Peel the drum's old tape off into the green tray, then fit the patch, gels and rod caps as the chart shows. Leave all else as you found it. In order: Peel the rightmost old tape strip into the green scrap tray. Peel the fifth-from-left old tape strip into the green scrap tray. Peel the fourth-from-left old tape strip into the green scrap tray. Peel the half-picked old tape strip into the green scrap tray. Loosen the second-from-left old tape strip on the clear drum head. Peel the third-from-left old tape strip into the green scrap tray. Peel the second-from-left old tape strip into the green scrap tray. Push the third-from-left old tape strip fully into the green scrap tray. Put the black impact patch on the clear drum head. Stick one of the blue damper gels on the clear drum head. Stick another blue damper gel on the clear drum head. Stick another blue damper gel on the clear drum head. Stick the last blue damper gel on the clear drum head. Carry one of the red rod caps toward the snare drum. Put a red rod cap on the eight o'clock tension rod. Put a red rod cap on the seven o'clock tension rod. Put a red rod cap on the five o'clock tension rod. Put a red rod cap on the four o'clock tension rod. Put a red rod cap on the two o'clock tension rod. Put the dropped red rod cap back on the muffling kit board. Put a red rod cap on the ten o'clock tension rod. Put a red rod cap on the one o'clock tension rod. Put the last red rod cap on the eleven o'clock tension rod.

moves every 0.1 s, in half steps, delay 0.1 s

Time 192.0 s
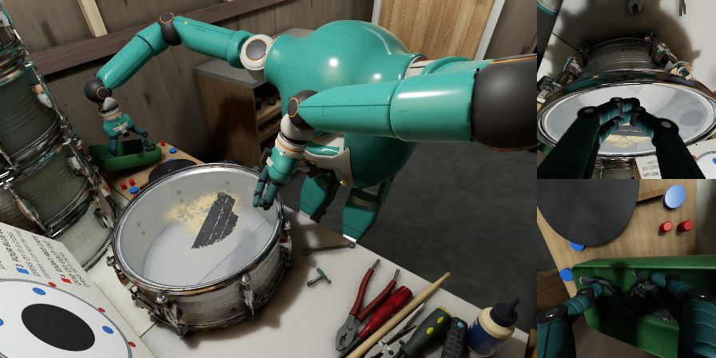C540 R375644465508599507426511433065t500458646i512541647m488541647e420559510 L491622372458591495501495400000t500495639i512509638m488502643e561543322

hold
Rm500500499
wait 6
Rm500501500
hold
hold
hold
hold
hold
Rm500500501
hold
hold
Rm500499500
hold
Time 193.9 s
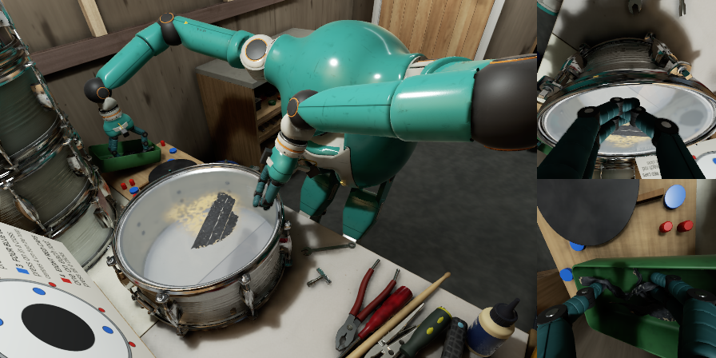C540 R375644465508599507426511433066t500458646i512541647m488541647e420559510 L491622372458591495501495400000t500495639i512509638m488502643e561543322

hold
hold
hold
Rm500499499
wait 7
Rm500501500
hold
hold
hold
hold
hold
hold
Rm500500501
hold
hold
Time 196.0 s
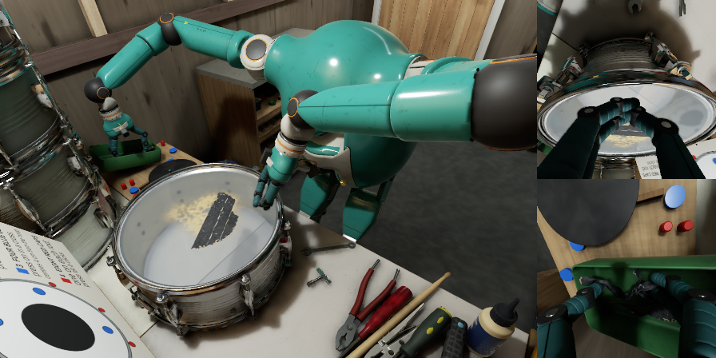C540 R375644465508599507426511433066t500458646i512541647m488542647e420559510 L491622372458591495501495400000t500495639i512509638m488502643e561543322

Rm500499500
hold
hold
hold
Rm500499499
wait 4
R499512496498500501500
